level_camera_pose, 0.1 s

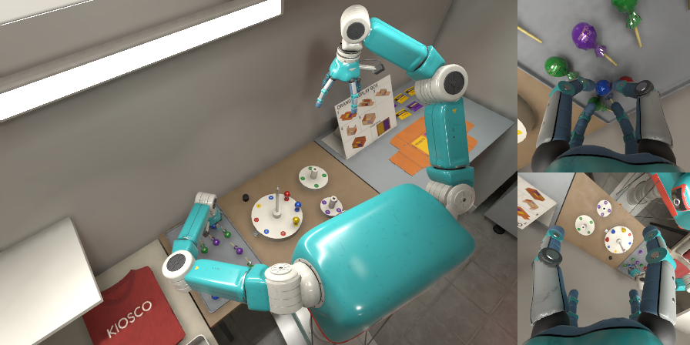R 225 546 716, 0 100 0, -89 0 -45, 126, tips 0 -73 123, 72 0 123, 0 72 123, -72 0 123. L -236 1111 595, -4 99 11, -75 4 -66, 38, tips 0 26 123, 26 0 123, 0 -26 123, -25 0 123. Base. Camera 1163, -3 79 62, 100 3 0
R556636429500600500411500455126t500500500i500500500m500500500r500500500 L441778399496599511425504434038t500500500i500500500m500500500r500500500 B500500500

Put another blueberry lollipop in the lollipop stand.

L441781398495599513420504440038
